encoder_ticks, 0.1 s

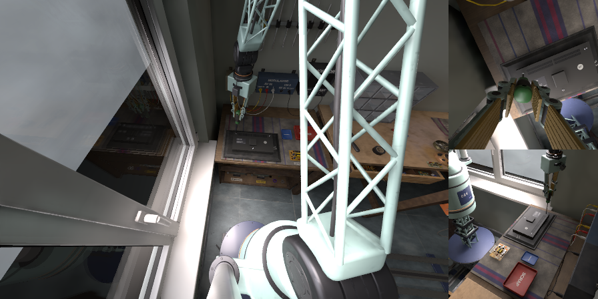R joints -16 39 111 0 30 46, 716 194 243, -1 0 -100, -50 -86 0, 30. Torso joints 211. Camera 49 216 882, 54 5 -84, 9 -100 0
1869,2494,3316,2051,2385,2569,30,211

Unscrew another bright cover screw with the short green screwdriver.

1868,2495,3320,2049,2375,2333,0,211
